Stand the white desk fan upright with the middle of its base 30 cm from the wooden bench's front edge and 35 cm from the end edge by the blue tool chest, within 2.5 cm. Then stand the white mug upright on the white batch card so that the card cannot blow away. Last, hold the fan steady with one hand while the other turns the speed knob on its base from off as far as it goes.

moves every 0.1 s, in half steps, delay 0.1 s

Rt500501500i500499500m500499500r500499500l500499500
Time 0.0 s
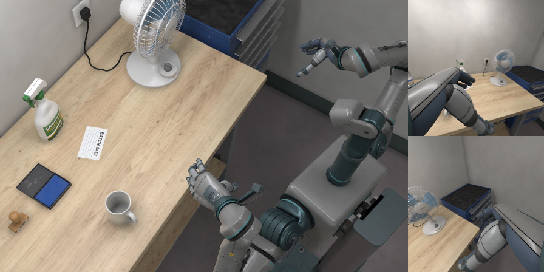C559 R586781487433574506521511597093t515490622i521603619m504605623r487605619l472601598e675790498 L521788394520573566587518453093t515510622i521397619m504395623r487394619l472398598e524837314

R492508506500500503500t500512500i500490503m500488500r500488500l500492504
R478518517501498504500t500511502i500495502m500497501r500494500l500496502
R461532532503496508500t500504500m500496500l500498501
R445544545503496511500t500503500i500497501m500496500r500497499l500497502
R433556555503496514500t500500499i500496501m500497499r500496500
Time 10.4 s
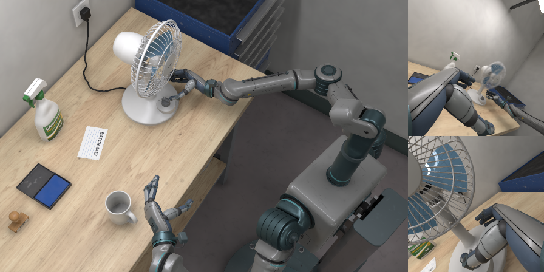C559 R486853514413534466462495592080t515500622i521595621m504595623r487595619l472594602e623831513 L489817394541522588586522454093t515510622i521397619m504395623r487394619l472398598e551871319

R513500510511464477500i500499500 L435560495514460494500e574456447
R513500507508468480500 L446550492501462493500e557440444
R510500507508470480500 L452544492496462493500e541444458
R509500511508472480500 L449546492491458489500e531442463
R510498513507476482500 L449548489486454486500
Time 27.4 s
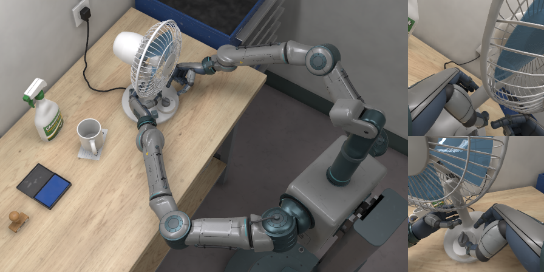C559 R488856512451562439422500563023t515519622i515577623m506536587r491531578l482532570e604794498 L470854510542512590591501458051t515489622i521426623m504419623r488412620l472413605e497841375

R474520472503490497500t500498500 Lt500495500m500505500r500504500l500504501
R479518479503492497500 Lt500496500m500505500r500504500l500505501
R487518487 Lt500497500m500505500r500504500
R491516492501498501500 L501500501t500497500m500505500r500504500l500502500
R496518493 Lm500505500r500505500
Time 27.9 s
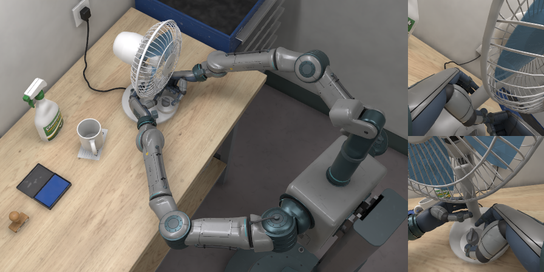C559 R483862507456564438419500558026t515517622i515579623m506536587r491531578l481532570e598798496 L470854510542512590591501458042t515483622i521426623m504426623r488418620l472420607e497841375

R499516496 Lt500497500m500501500r500505500l500512501
R500510497 Lt500497500m500499500r500505500l500514501
Lt500496500r500505500l500513501
Lt500496500r500506500l500507500
Lt500496500r500506500l500505500
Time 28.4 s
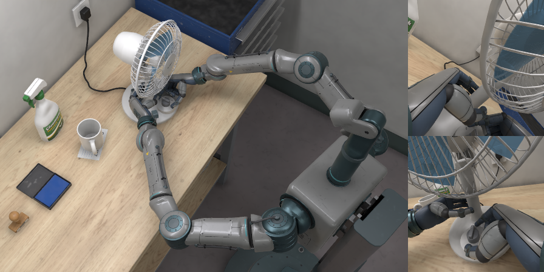C559 R482863506455564438419499558026t515517622i515579623m506536587r491531578l481532570e598800496 L470854510542513590591501458038t515479622i521426623m504426623r488426620l472434608e497841375

Ri499500499 Lt500495500r500506500
Lt500495500r500501499l500503500
Lt500495500l500503500
Lt500495500m500501500
Ri499497500 Lt500495500l500498500
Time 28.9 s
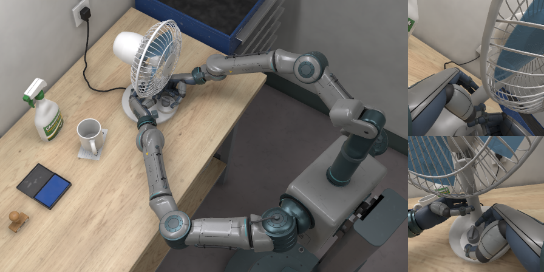C559 R482863506455564438419499558026t515516622i515579622m506536587r491531578l481532570e598800496 L470854510542513590591501458031t516472622i521426623m504426623r488427619l472438608e497841375

R500504500t500504500i500493500 Lt500499500i500505500r500499500l500494500
R500502500 L501502501t500490497i500511499m500504499r500501500
Lt502481493i499516497m500507498r500503500
L501502501t502475489i499519496m500509497l501500500
Rt500503500 Lt502476490l500501500
Ri500503501 Lt502475490i499520496m501509498r500504499
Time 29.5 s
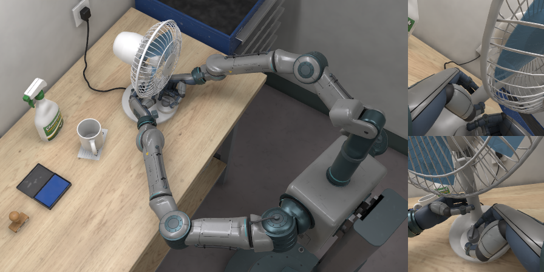C559 R482864506455564438419500558020t516520622i515573622m506536587r491531578l481532570e598800496 L470854510542512590591501458027t515470622i521428623m504427623r488428619l473433608e497841375

Rt500503500
Rt499504500
Rt499505500 L501506501
R500500500 L501510501
R500500500500508500500t500501500i500496500 L501512501
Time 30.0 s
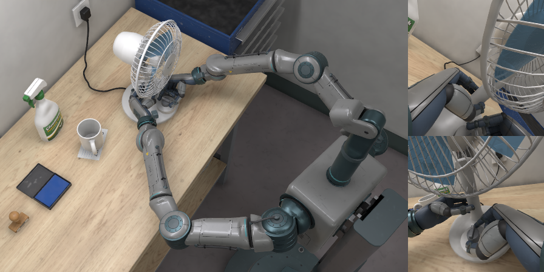C559 R482864506455564438418500558016t515524622i516575623m506536587r491531578l481532570e598800496 L470854510542512590591501458027t516470622i521428623m504428623r488428619l472434608e497842375

R500500500500518500500t501508497i501483498m500499498r500500498l501500499 L501512501499500499500
R501500499500528500500t502518494i503474495m500498496r500499496l502499496
R501500499500534500500t503525491i504471492m500498496
R500500497500536500500m500498496r500499496l502499496
R501500496500538500500m501498496r500499496l502499496
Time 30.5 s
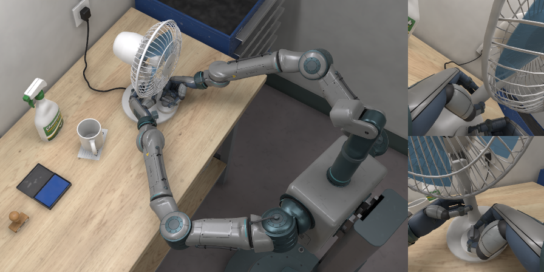C559 R483864506443564449434500575009t514527621i517566623m506535583r491531576l483531567e604798500 L470855510541512590591501458027t516470622i521428623m505428623r488428619l472434608e497842375

R500498497500536500500m501498496r500499496l501499496
R499498496500536500500m501499496r500499496l501499496
R499498496501538501500m500499496r500499496l501499496
R499496496501538501500m500499496r500499496l501500497
R497496494501538501500t504524491m500499496r500499496
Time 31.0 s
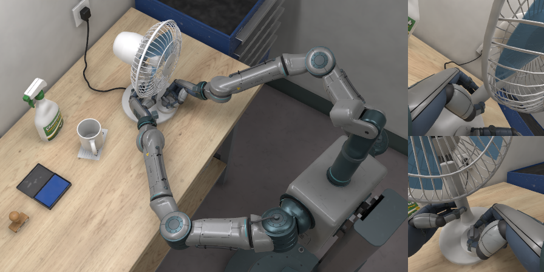C559 R483864506429565472464500593007t515527621i518566623m507532577r491529571l484530560e605802502 L470855510541512590591501458027t516470622i521428623m505428623r488428619l472434608e497842375

R497498494501536501500m500499496r500499496l500501499
R497498494500536500500
R496496496500538500500m500500497r500500496l500501499
R494496494501538501500
R494498494503536500500
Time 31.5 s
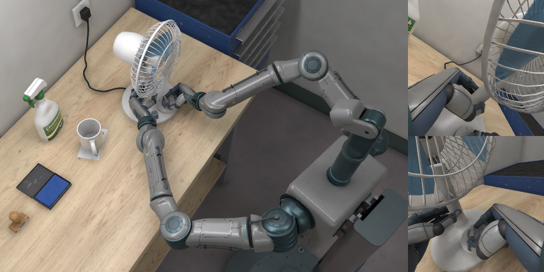C559 R484864505423564501502501600006t514528621i518567623m507531572r492528566l483531557e596799494 L470855510541512590591501458027t516470622i521428623m505428623r488428619l472434608e497842375

R496498496503532500500t505523492m500501498r500500497
R494498497501528501500
R494496497500518500500
hold
hold
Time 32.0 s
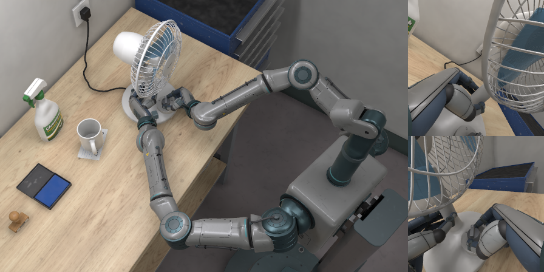C559 R484864505426565516522501598007t515528621i518567623m507532570r492528565l483531557e590799488 L470855510541512590591501458027t516470622i521428623m505428623r488428619l472434608e497842375

hold
Rt504520493i501477493
Rt502508498i500491498r500500499l501500500
R494498500t500499500i501501500r500500501l500500501
Rt501497500i502502500r499500500l500500501
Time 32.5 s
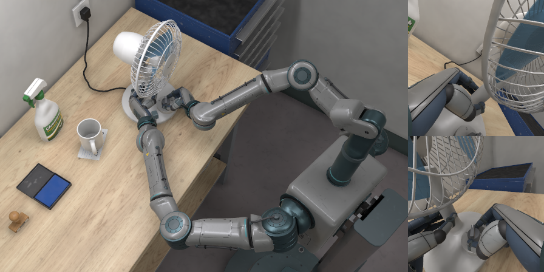C559 R483864505426565516522500598008t514527621i516568623m507532570r492528565l483531557e590799487 L470855510541512590591501458027t516470622i521428623m505428623r488428619l472434608e497842375

Rt501495500i501504500r500500499l500500501
Rt501492500i500507500m500501507r500500503l500499504
Ri498507500m500502509l500500504
Rt500496500i498504500m500502509r500502507l500501509
Ri498501500m499503509r500502506l500501508
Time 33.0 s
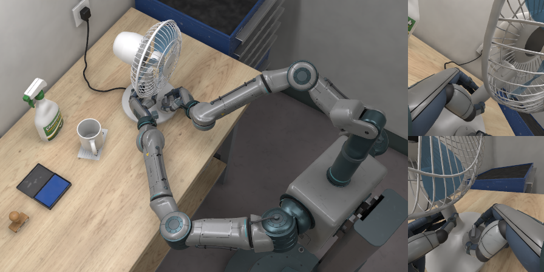C559 R483863505425564516522500598020t515519621i517576623m507534577r492528569l483531560e589799487 L470855510541512590591501458027t516470622i521428623m505428623r488428619l472434608e497842375

R500502503500486500500m499502507l500501505
R500502506500468500500m499501503r500501503l500500502
R502500510500454500500t500500501m500501503r499501503l500501502 L501510501
R502500510499446501500l500501502
R499502510499442501500l500501502 Lt500476490i500519496m499508498r500502500
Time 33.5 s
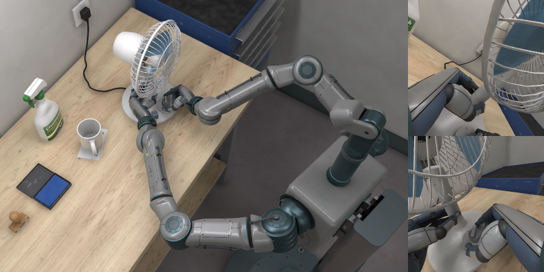C559 R483863505424565497496500600023t515519622i515576623m506536584r491531576l482532567e599799497 L470855510541512590591501458027t516470622i521428623m505428623r488428619l472434608e497842375

R499502510500440500500m500500502l500501502
R497502509500440500500
R497504509497442500500l500500502
R496504507497444500500
R494500506500448503500
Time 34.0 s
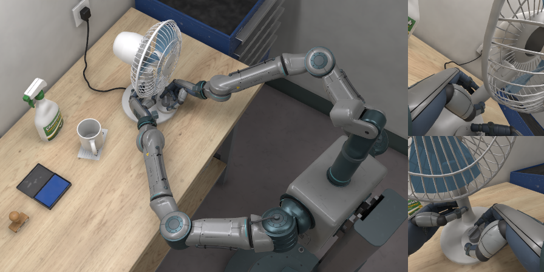C559 R483864506437565457445501583022t516519622i515576623m506536587r491531578l482532569e605799501 L470855510541512590591501458027t516470622i522428624m504428623r488428619l472434608e497842375

R494498509500452503500e454482458
R496498507500460500500t498500500l500500501 Lr500504499
R499502504500472497500t499500500
R499502501500486500500
R500502500500496500500
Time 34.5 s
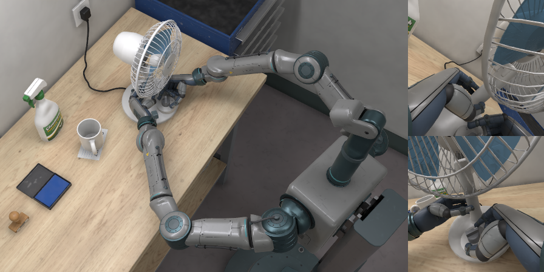C559 R482863506455565438419500559022t515519622i515576623m506536587r491531578l482532570e597799494 L470855510541512590591501458027t516470622i522428624m504428623r488429619l472434608e497842375

hold
hold
hold
R499500501t500505500i500494500
hold
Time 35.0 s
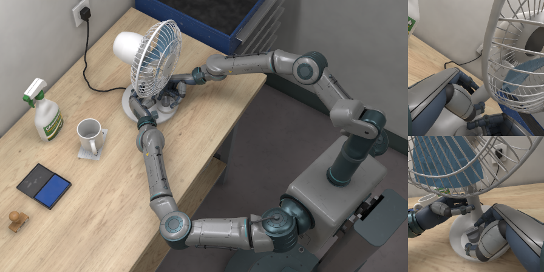C559 R483863506455564438419500558021t515520622i515575623m506536587r491531578l482532570e597799494 L470855510541512590591501458027t516470622i522428624m504428623r488429619l472434608e497842375

Rt500505500i500493500
Rt500505499i500493499
R499502501t500505499i500493499
Rt500504500i500497500
Rt501505499i501495500m500500499
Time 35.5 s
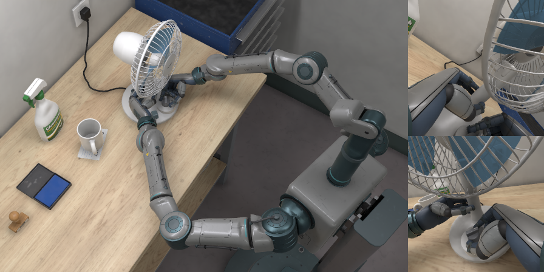C559 R482863506455564438419500558012t515525622i515567623m506536587r491531578l482532570e596799494 L470855510541512590591501458027t516470622i522428624m504428623r488429619l472434608e497842375

R500502500500502500500t501514496i502485497m500499496r500499496l501500498
R500502500500510500500t503523491i504476493m500498496l502499496
R501500499500522500500t502524490i504474492m500498496r501499496
R501500499500530500500t503526490i504474492m500498496r501499496l502499496
R500500497500536500500t503525491m500498496r500499496l501499496
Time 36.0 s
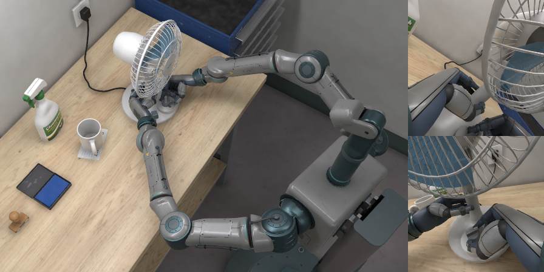C559 R483864506447564445428500569008t514527621i517566623m506534582r492530574l483531565e600796496 L470855510541512590591501458027t516470622i522428624m504428623r488429619l472434608e497842375

R501502496500538500500m500499496r500499496
R503500497500536500500t504525491m500499496r500499496l501499496
R501500499500536500500m500499496r500499496l501500497
R499498499501538501500i503473491m501499496r500499496l501500497
R500498497501538501500m501499496r500499496
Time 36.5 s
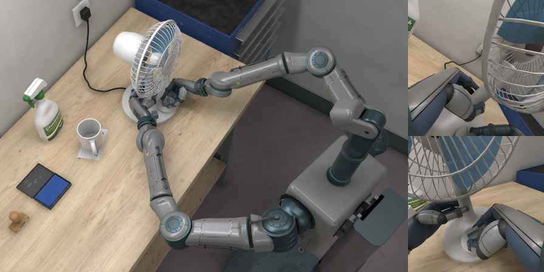C559 R483864506431565466456500590007t515527621i518566623m507532576r492529569l484530560e608805505 L470855510541512590591501458027t516470622i522428624m504428623r488429619l472434608e497842375

R499498496500538500500
R496496496500538500500t504524491m500500497r500500496l500501499
R496496496501538501500
R496496496501538501500
R496496496501538501500t505524491i497473491m500501498r500500497
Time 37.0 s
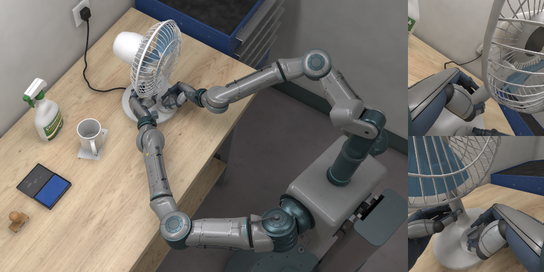C559 R484864505424565489487501599006t515527621i523565623m507532572r492528566l483531557e601802499 L470855510541512590591501458027t516470622i522428624m504428623r488429619l472434608e497842375

R494496494503538500500
R494496494503536500500t506524491r500501498
R493496496503530500500t507525491i493472490
R497504500503524500500t508525491r499501498l501500500
Rt508526490i495479491
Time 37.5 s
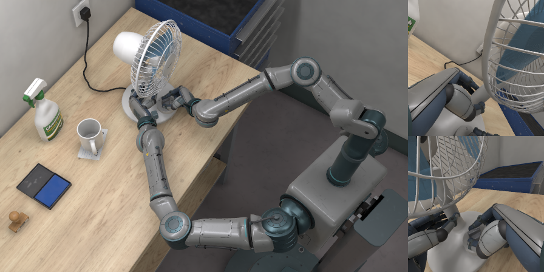C559 R483863505425564514518500598000t516531621i524556621m507533570r492529565l483531557e591801490 L470855510541512590591501458027t516470622i522428624m504428623r488429619l472434608e497842375

Rt508527489
R504512501499502499500t509527489i499479492
Rt511526489i501481492l500500501
hold
R500502503500500500500
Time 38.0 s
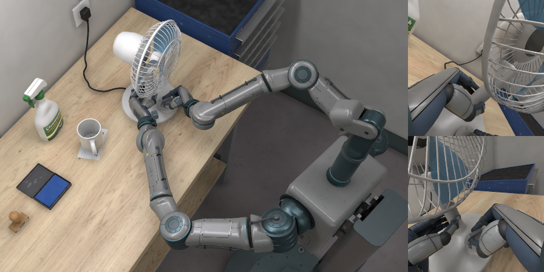C559 R482862505425564516520499598000t514531621i518557621m507533570r492529564l483531556e590801489 L470855510541512590591501458027t516470622i522428624m504428623r488429619l472434608e497842375

hold
R501502501
Rt513526488i502482493 Li498520495m501508497r501503500
R499502501500500500500
hold
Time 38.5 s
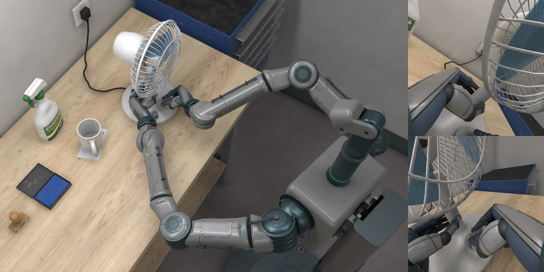C559 R482862505425564515519499598000t514531621i519557621m507533570r492529564l483531557e591800489 L470855510541512590591501458027t516470622i522428623m504428623r488428619l472434608e497842375

R500500503i501481492
hold
Rt511522491i501481493 Lt499480493i499517497m500507499
Rt505510497i501492498r500500499 L503508500t499491497i499507499m500503499r500501500
Rt500499500i501500500r500500499l499500500 L503506500t500501500i500499500m500499500r500499500l500499500
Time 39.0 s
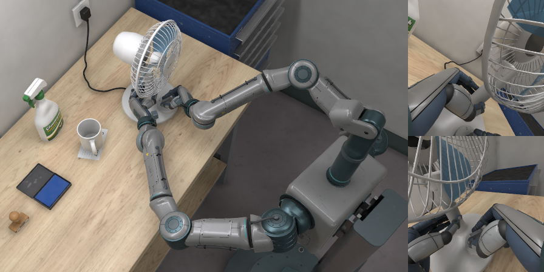C559 R482862505424564515518498598000t515532621i518558622m507533570r492529564l483531557e591800489 L470855510541512590591501458027t516470622i521428623m504428623r489428620l472434608e497842375

Rt500498500i501503501r499500500l499500500 L501506501t500503500i500498500m500497500r500497500l500497500
Rt501496499i501505501r499500500l501500500 Lt500505500i500496500m500496500r500495500l500495500
R510496498497506500500t501488499i500517501m500501506r500500504l501500502 Lt499518500i500488500m500486500r500487500l500484498
R523490497t501479500i498528501m499501511r501499506l501499506 L500500500t499524500i500478497m500480499r499479499l499483498
R532482493t500485500i496526499m499502511r500501509l500501510 L493492487t499520500i500486499m500487500r499485500l501486497
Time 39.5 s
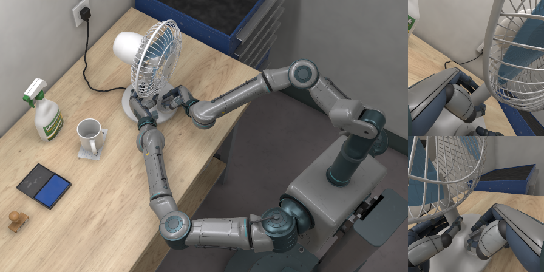C559 R484861505425564516521500598013t515523621i519568623m507533573r492529566l482531557e592799490 L470856511542512590591500458048t516481622i522418624m504418623r489419620l472423607e497841375

R541478490500500503500t500493501i497511499m499502510l500501507 L487486470m500495500r499493500l500490497
R559480485501500504500t500501501i498499500m500502507l500501504 L482486455t500503500i500501500l500493498
R573486482501500507500r500501503l500501502 L481488448r500501500
R576490482501500507500m500501502r500501503l500501502 L488484441497500503500
R568492485501500507500l500501502 L499484438493500504500i500501500
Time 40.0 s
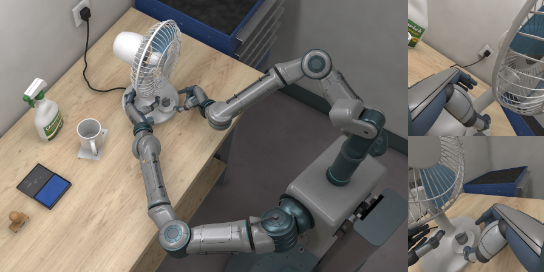C559 R499856501422560517521500598032t515513622i515583623m506535586r492530575l482531566e603789494 L466853500541513590591500458073t515496622i522408622m504409623r488408620l472409604e497840364

R551494488r500501502l500501505 L513482438490502504500
R534496491500502503500 L523484433489502506500
R521498496500502503500l500500502 L526486433487500507500
Rl500500501 L525488440487500504500
R503500500 L523486445487500504500
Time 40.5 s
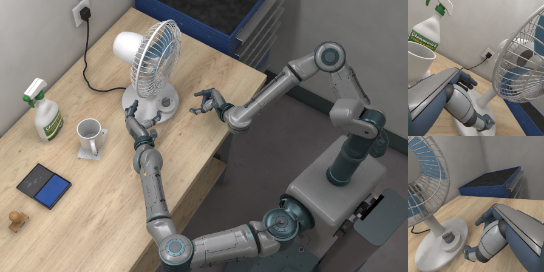C559 R510855499420557518522500598031t515513622i515582623m506536586r492531578l482532570e609785496 L471849482540524588591501458072t515496622i521409622m504409623r488408620l472409603e498819348

L523488447489502506500e521456456
L522488452490502504500e522468457
L521490453490502504500e524466462
L518490459490502504500e524464467
L515492464492500503500
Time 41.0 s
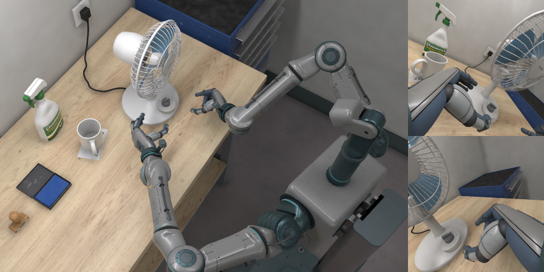C559 R510855499420557518522500598031t515513622i515582623m506536586r492531578l482532570e609785496 L477846468539534586591500458072t515496622i521409622m504409623r488408620l472409603e505809336

L511494474494500503500
hold
hold
hold
hold
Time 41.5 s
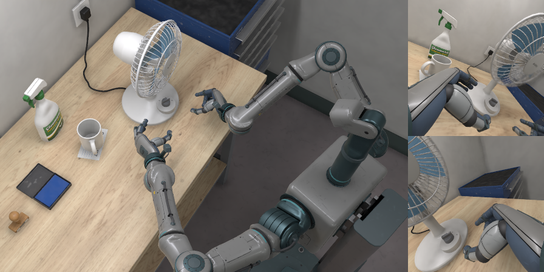C559 R510855499420557518522500598031t515513622i515582623m506536586r492531578l482532570e609785495 L478846464539537584591500458072t515496622i521409622m504409623r488408620l472409603e507805334

hold
hold
hold
hold
hold
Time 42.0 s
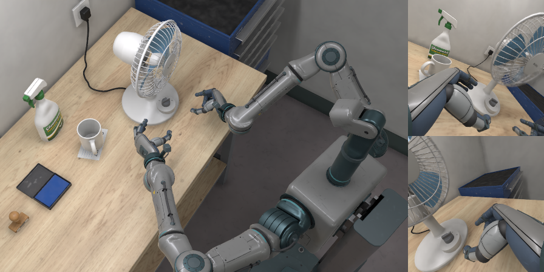C559 R510855499420557518522500598031t515513622i515582623m506536586r492531578l482532570e609785495 L478846464539537584591500458072t515496622i521409622m504409623r488408620l472409603e507805334

hold
hold
hold
hold
hold
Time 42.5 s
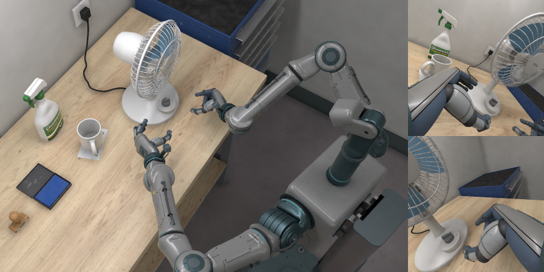C559 R510855499420557518522500598031t515513622i515582623m506536586r492531578l482532570e609785495 L478846464539537584591500458072t515496622i521409622m504409623r488408620l472409603e507805334

hold
hold
hold
hold
hold
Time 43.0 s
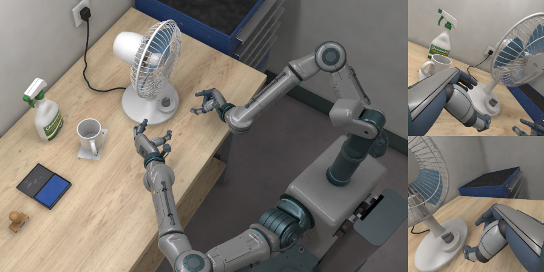C559 R510855499420557518522500598031t515513622i515582623m506536586r492531578l482532570e609785495 L478846464539537584591500458072t515496622i521409622m504409623r488408620l472409603e507806334

hold
hold
hold
hold
hold
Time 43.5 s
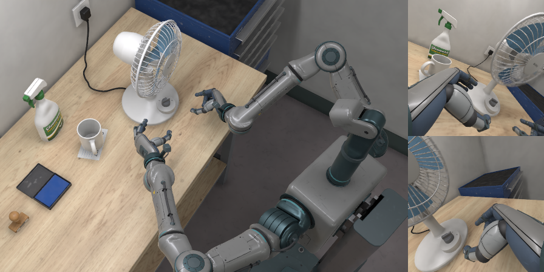C559 R510855499420557518522500598031t515513622i515582623m506536586r492531578l482532570e609785495 L478846464539537584591500458072t515496622i521409622m504409623r488408620l472409603e507806334

done
